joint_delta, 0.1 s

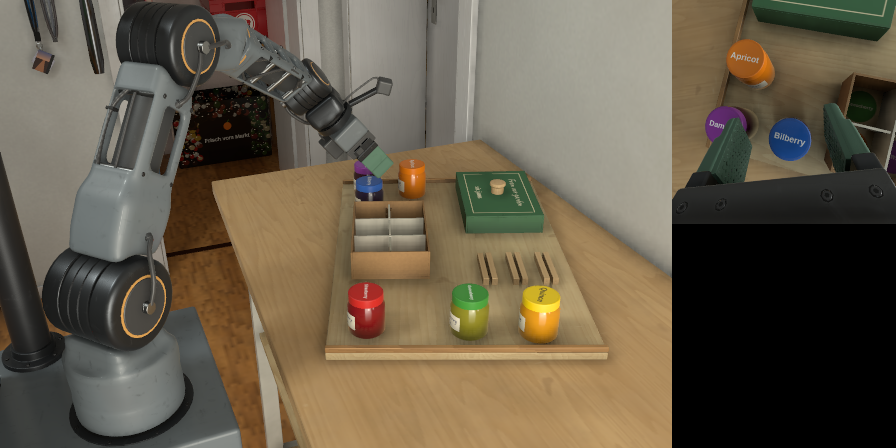R joints -42 27 94 135 -37 74, 538 315 117, 63 -1 -78, -2 -100 0, 70. Torso joints 398. Camera 77 -798 613, 29 84 -46, 94 -35 -4

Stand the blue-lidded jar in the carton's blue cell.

R501501503496504506500
